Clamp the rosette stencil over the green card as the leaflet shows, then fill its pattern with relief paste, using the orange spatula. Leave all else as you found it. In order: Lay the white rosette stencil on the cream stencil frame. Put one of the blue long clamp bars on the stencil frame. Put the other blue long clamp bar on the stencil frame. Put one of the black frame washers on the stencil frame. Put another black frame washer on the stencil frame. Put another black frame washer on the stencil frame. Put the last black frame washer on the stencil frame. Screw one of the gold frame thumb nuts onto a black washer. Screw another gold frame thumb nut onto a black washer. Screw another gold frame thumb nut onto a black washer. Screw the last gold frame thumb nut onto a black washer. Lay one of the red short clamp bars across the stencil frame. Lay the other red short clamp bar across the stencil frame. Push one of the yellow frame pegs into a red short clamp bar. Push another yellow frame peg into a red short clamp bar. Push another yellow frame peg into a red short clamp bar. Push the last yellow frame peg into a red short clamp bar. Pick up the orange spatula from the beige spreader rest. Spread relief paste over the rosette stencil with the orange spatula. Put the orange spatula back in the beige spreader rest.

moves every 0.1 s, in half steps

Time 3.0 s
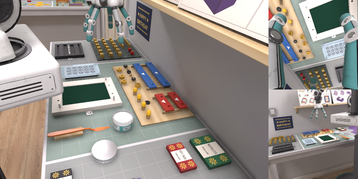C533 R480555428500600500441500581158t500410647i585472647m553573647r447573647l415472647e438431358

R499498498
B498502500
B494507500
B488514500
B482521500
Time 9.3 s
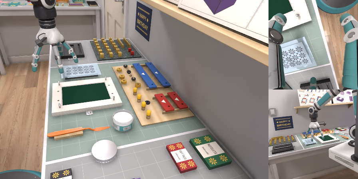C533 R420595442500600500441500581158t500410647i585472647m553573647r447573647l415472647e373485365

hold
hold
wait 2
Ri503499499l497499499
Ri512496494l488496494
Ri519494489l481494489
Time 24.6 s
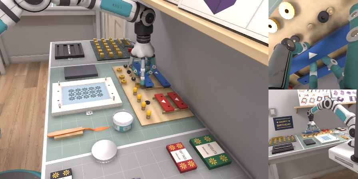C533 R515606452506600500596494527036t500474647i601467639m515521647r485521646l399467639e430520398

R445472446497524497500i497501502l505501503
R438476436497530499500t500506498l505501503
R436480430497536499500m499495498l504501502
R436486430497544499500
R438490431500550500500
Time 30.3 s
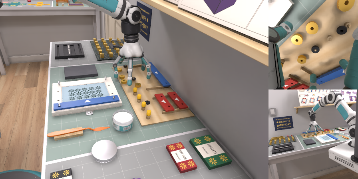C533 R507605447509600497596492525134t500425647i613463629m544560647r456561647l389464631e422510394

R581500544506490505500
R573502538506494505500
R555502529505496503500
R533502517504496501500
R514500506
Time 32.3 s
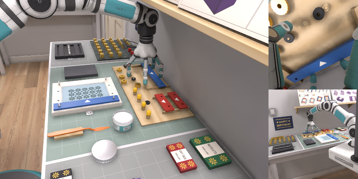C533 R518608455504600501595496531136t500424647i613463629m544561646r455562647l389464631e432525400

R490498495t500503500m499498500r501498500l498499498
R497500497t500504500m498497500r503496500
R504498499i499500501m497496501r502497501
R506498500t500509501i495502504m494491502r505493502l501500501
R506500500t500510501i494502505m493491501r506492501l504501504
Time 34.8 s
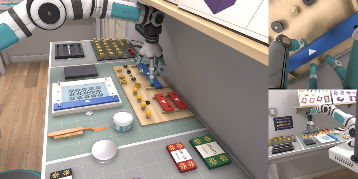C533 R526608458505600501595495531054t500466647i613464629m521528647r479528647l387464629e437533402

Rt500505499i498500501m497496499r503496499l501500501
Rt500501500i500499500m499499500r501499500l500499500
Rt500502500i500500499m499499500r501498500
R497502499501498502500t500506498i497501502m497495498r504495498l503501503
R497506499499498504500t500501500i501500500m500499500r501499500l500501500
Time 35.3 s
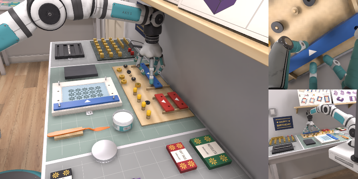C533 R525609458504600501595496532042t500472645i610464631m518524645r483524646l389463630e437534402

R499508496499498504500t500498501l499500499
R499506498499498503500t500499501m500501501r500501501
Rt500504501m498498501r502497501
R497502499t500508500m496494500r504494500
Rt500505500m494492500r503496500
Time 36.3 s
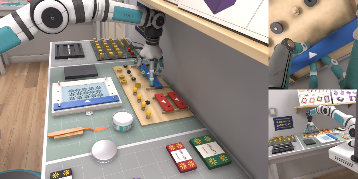C533 R525610458502600500595498533036t500475646i608465633m515521646r486521646l392465633e438536403

R492488496501496502500t500507497i494502505l506502505
R479482492502490499500i494502505r501495498l506502505
R460480487502482499500i494502504m499496499l506502505
R439478479502470499500t500506497i494502504l506502504
R423482474502462499500i494502504l503501502
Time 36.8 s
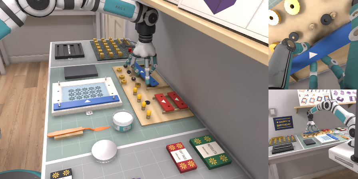C533 R515607454502600502587498549036t500474647i600468639m515522646r485522646l400467640e432524399

R411482470502454499500t500506498i494502504
R408486466501448502500l502501501
R407488464501442502500m500496499r501495499
R408488462501438502500
R407486458499434503500r500495498l502501501
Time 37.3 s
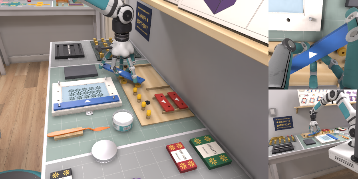C533 R489604445500600504549497587036t500474647i595469643m516521646r485521647l403468641e414503390

R407488458499432503500
R408492460501434502500
R408492460503438501500
R408494462502442499500
R411498463501444497500
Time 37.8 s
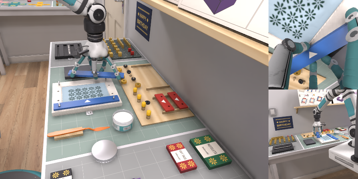C533 R464602435499600504491496600036t500474647i595469643m515521646r485521646l404469642e396491379

R425502469502454499500i501500499
R442506476502466499500
R464508484502478499500
R481504491500490500500
hold
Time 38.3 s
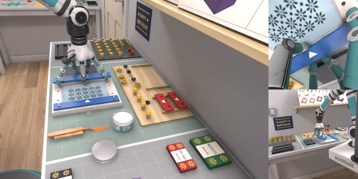C533 R452604430499600505468495595036t500474647i595469642m515521646r485521646l404469642e386488372

R499498498501498502500
hold
hold
R499500498493502498500
R500502500487502498500
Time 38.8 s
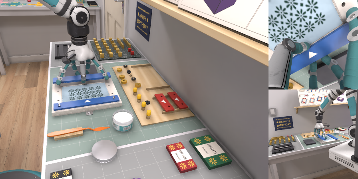C533 R452605430499600502468498595036t500474647i595469642m515521646r485521646l404469642e387488373

R500504500491500499500
R501508497
R499512496
R499514496
R499512498
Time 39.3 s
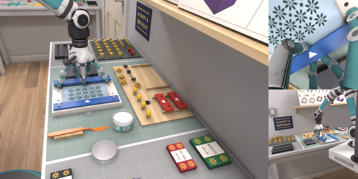C533 R452608430499600499468501595036t500474647i595469642m515521646r485521646l404469642e389489375

R499508498r500496499
hold
hold
R499500498t500505498m500497499r500497500
Rt500502500m500499500r500499500
Rt500499500m500501500r500501500
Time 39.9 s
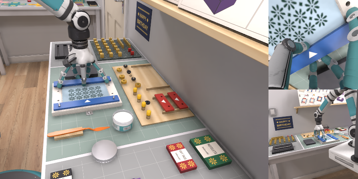C533 R452609430499600499468500595037t500473648i595469642m515521646r485521646l404469642e389489376

Rm501501500r499501500
Rt500500499
Rt500500499m501502500r499502500
Rt500497499m503504500r497504500
Rt500495499m504505500r496506500
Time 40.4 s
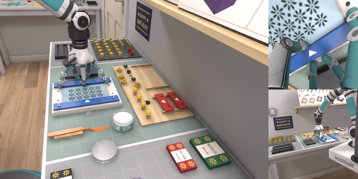C533 R452609430499600499468500595042t500470647i595469642m517524646r483523646l404469642e389489376

Rt500497500m504505500
Rm503504501r497504501
R501498497m501502501
R501494497m500500501r498502501
R501490497t500502500i517494487r499501501l483494487
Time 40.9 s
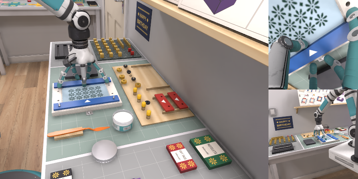C533 R453608430499600499468500595050t500468647i596469641m520527647r480527646l404469642e389489376

R504482499t500506500m497496500r502496501
R508474499m497495500r505493500
R524474503t500506500m497495500r504495500
R544478507m497495500r504495500
R565488513t500501499m499499499r501499499
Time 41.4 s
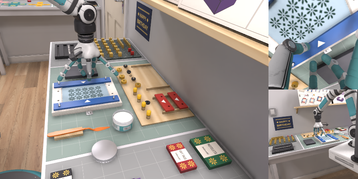C533 R460603432499600499468500595035t500476647i612463629m516521647r484521647l388463629e391489376

R582494520t500506498i500500501m497496498r504495498l501501501
R589498524t500501500i501500500m498498500r501498500l499500500
R592500525t500502499i499500501m498498499r501498499l500500501
R593500527t500507497i497501503m495494497r504494497l504501504
R591500528501500497500t500499500i500501500m500499500r500500501l501500500
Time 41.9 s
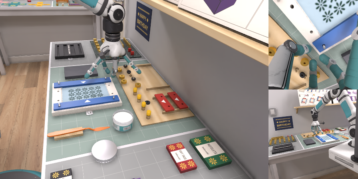C533 R485603440499600499468500595023t500482644i612463630m512517645r488516645l389464631e408498386

R590504526t500497502i501500499
R585508523r498503502l497499497
R573510519t500498501i503499497l498499498
R556508512m500501501
R535506506l496499496
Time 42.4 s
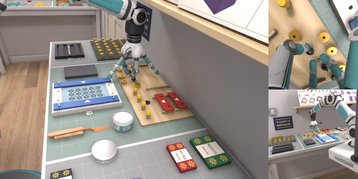C533 R505605445499600499468500595030t500477647i612464630m514518647r486519647l391464632e423511393

R518504503
R506502500i502499498
hold
hold
Ri500500499
hold
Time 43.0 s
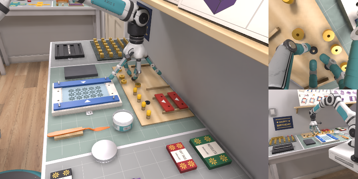C533 R507606446500600499468500595030t500477647i613463629m514519647r486519647l390464632e425513394

R500506500502500499500
R500512500
R497516499i502499498
R497514499i502499498
R497508499
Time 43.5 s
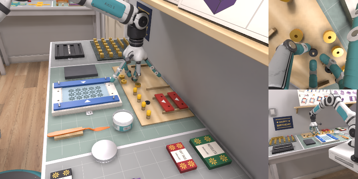C533 R507609446500600500468500595030t500477647i609465633m514519647r486519647l390464632e425513394

R499502498i504499496
hold
Rt500502500m499498500r502498500l497499497
Rt500505500m497495500r504496500
Rr503495500
Rt500505500m496495500r503495500
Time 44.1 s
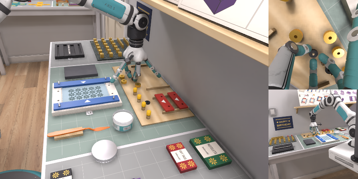C533 R507610446500600500468500595022t500481647i609465633m512515647r489516647l390464632e425513394

Rt500505500m496495500r503495500
Rt500505500m496495499r504495499
Rt500501500m499498499r502498499
Rt500504497i503499497m497496497r503496497l498499498
Rt500506496i501500499m497496497r503496497l501500500
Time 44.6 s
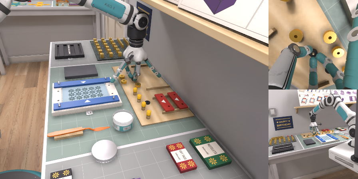C533 R507610446500600500468500595013t500485647i609465633m508511647r492512647l390464632e425513394

Rt500507497i499500501m497496498r502495498l501500501
Rm497496498r503496498l502501501
Rt500503499i499500501r503497498l501500501
R499502498t500504498i498501502m497496498r503496498l502501502
Rt500504497i497501503m496495497r504496497l506502504
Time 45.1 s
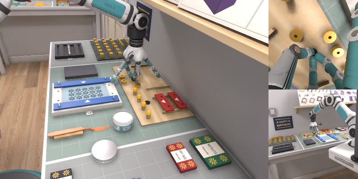C533 R507609446500600500468500595007t500489645i607465635m507509646r493509646l393465635e425513394

R499500498t500505497i496501503r504495497l504501503
Rt500506496i496501503m495494496r504494496l504501503
R499494498t500507496r505494496l506502504
R499490496i499501501l505502503
R497484497
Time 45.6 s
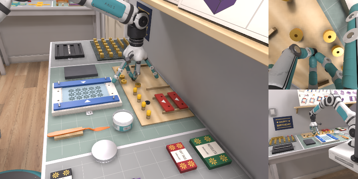C533 R507609446500600500468500595006t500489645i600467640m507509646r493509646l402468641e425513394

R491482497i499500500l504501502
R475478495l505502503
R458476494t500502499
R438476488t500494504i514496489m500503502r500503502l482494487
R423480482t500497504i514496489m498500502r502500502
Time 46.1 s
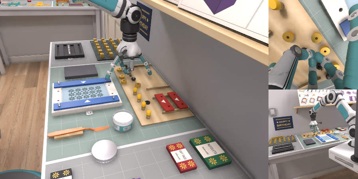C533 R498603445500600500468500595001t500493643i602467638m507506645r493506645l403469641e418506391

R415484477t500499504
R414492475t500503501m496497501r504497500
R428498477t500505500m495496502r505495502
R451500484t500503499m495496500r505496500
R479500492t500507496i499500500m493493494r507493494l502501502
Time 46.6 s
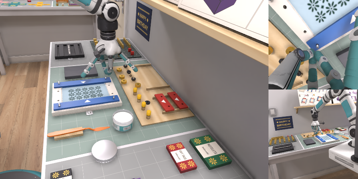C533 R478602440500600500468500595000t500493647i611464631m506506651r494506651l388463630e404496384

Rt500511493i496501503m490489492r510489491l506502505
Rt500504498i492502507m494496497r505496496l506502505
R499498498t500502499i496501503m495497498r505497498
Rt500497500i502499498m498501498r501502498l500500501
Rt500487500i506498495m505510498r495509498l496499497
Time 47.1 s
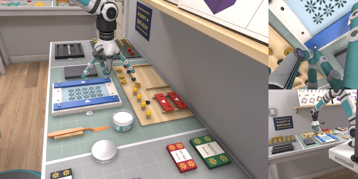C533 R477602439500600500468500595000t500493646i604466637m506505650r493506649l393465634e403495384

Rt500481501i508498493m509516499r492514498l495498495
Rt500485501i507498494m510517501r492514500l496499496
Rm505509499r495509500
Rl498499498
hold
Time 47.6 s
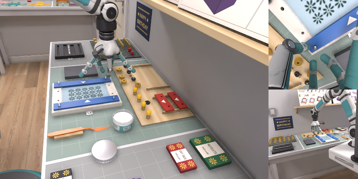C533 R477602439500600500468500595034t500475647i613463629m514520647r485520647l391464633e403495384

hold
Rl496499496
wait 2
R501496497t500502500m499498500r501498500
R508492499t500505498m498497499r502497499l497499497
R521492502t500501500m500499500r501499500
R537492505
R558496511
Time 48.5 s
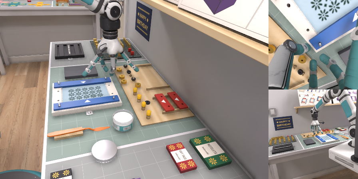C533 R482600440500600500468500595030t500477647i613463629m514519646r487519647l391464632e406497385

R574502514
R580510514
R578514515
R565516513
R549516508
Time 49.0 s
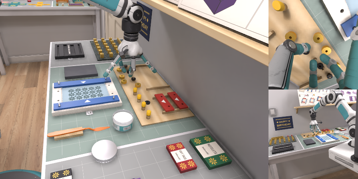C533 R502604445499600500468500595031t500477647i613463629m514519647r487519647l391464632e421509392

R528512504
R513508502
hold
hold
R499498498
hold
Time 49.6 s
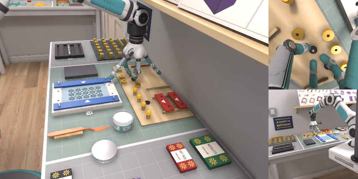C533 R506606446500600500468500595031t500477647i613463629m514519647r487519647l391464632e424512394

hold
R499504498
R499512498
R499518498
R499516498
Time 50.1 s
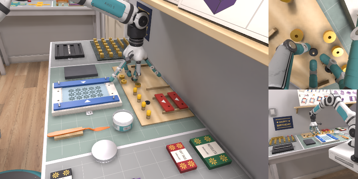C533 R507609446500600500468500595031t500477647i613463629m514519647r487519647l391464632e425513394

R499508498
hold
Rt500502500m499499500r501498500
Rt500506500m497496500r503496500
Rr503495500
Rt500506500m497496500r503495500
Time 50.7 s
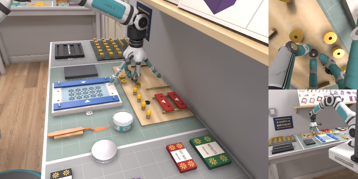C533 R507610446500600500468500595023t500482647i613463629m512516647r489516647l391464632e425513394

Rt500506500m497496500r503495500
Rt500506500m497496500r504495500
Rt500501499m497496500r501499499
Rt500504498m498498499r503497498
Rt500507496i498501502m497496497r504494496l499500499
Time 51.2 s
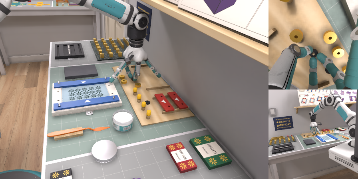C533 R507610446500600500468500595015t500485647i613463629m509513648r491513647l391464632e425513394

Ri496501504l501500500
Rt500507497i495502505m497496497l502501502
Ri495501504l501500501
Rr503497498
Rt500504498i497501502m498497498r503496498l501500500
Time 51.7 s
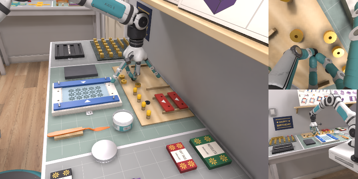C533 R507609446500600500468500595007t500491645i606465635m508510645r493510646l394465635e425513394

Rt500505497i495502503r504496497l502501501
Ri495502504m497496498l502501501
R497500497t500500498i500500501m499499498r501499498l498500499
R497498497t500492500i507498495m503504500r497504500l494498495
R499496498t500487502i509497492m506508501r494508501l492497493
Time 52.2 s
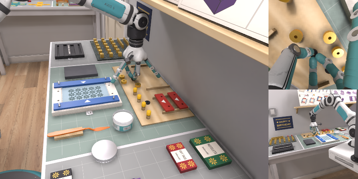C533 R506609446500600500468500595012t500487645i606465635m509512645r491511645l392465634e425513394

R499498498m506508502r494509501l496498496
R499504498t500493501i505498495r496506501
R499510498l496499496
Rt500499500
hold
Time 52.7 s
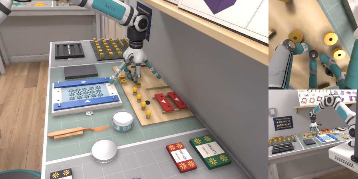C533 R507611446500600500468500595030t500477646i612463629m514518646r486518646l391464632e425514394

Rt500501500m499499500r501499500
Rt500505500m497497500r503497500
hold
Rt500505500m497496500r503496500
Rt500505500m497496500r502496500
Rt500504500m497496500r502496500
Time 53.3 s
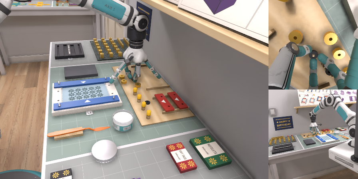C533 R507611446500600500468500595019t500483647i613463629m510514647r489515647l391464632e425514394

Rt500501499m500499499r501499499l497499497
Rt500504497i497501503m498497497r503497497l498499498
R499500498t500507495i495502505m496495496r504495496l502501501
Rt500507496i494502505l505502504
Ri494502505m496495497r504494497l506502505
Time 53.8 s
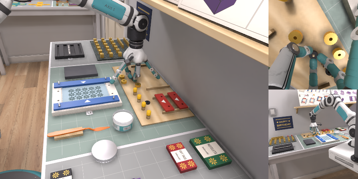C533 R507611446500600500468500595016t500485645i608465633m510513646r490514646l395466636e425514394

Ri494502505l504501503
Ri494502505
Ri494502504l501500501
Ri494502504l501500501
Ri495502503
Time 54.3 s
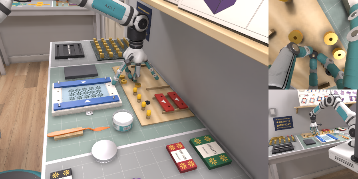C533 R507611446500600500468500595016t500485645i599467640m510513646r490514646l399467639e425514394

R499496498i494502504m495495497
R499494498
R499488498
R497484497
R488482495
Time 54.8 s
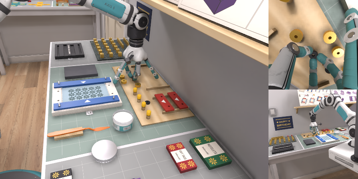C533 R506609446500600500468500595016t500485645i594469644m509513646r490514646l400467640e425513394

R477482493
R456480487500502500500
R433480481
R416480479
R407482477
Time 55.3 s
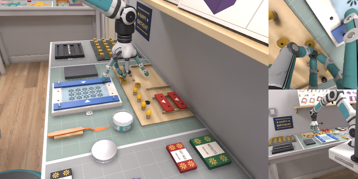C533 R492604442500600500469500595016t500485645i594469644m509513646r490514646l400467640e414503389

R414490479
R429498483
R454502487
R475504493501498502500
R491502497
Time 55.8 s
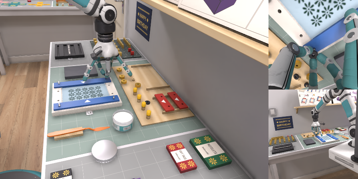C533 R476604439500600500468500595016t500485645i594469644m509513646r490514646l400467640e403495384

R497500497
hold
hold
R501500497
R501504497
R499510496
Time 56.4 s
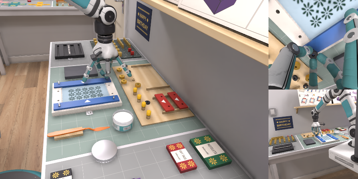C533 R476605439499600500468500595016t500485645i594469644m509513646r490514646l400467640e403495384

R499512496
R499510498
R499506498t500505498r505494496
hold
hold
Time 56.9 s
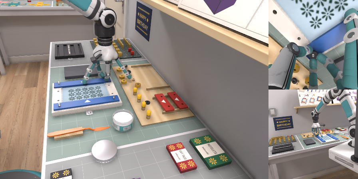C533 R475607439499600500468500595016t500484646i594469644m509513646r490513646l400467640e404496385

Rt500505498m496497498r504496498
Rt500502499m499499499r501499499
Rt500500499m500501500r500501500
Rt500499500m501501500
Rt500499500r500501500
